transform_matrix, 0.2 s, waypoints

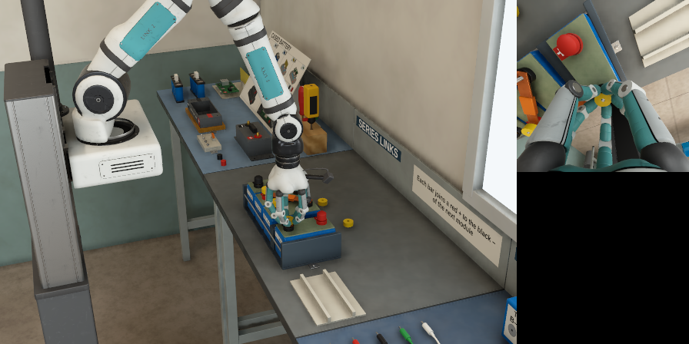R 468 -103 970, 0 0 -100, -99 -13 0, 23, tips 0 -19 147, 15 -11 146, 17 11 146, -6 19 147, -19 -1 147. Base. Camera -42 -1555 1858, 26 86 -44, 95 -30 -3
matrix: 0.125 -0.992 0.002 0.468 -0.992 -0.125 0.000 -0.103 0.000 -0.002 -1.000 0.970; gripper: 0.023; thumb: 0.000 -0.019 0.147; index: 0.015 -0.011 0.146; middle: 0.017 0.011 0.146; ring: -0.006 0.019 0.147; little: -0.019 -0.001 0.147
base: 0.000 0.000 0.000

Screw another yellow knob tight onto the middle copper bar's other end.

matrix: 0.186 -0.983 0.001 0.472 -0.983 -0.186 0.000 -0.102 0.000 -0.001 -1.000 0.983; thumb: 0.000 -0.020 0.146; index: 0.016 -0.010 0.145; middle: 0.016 0.012 0.146; little: -0.019 -0.002 0.146
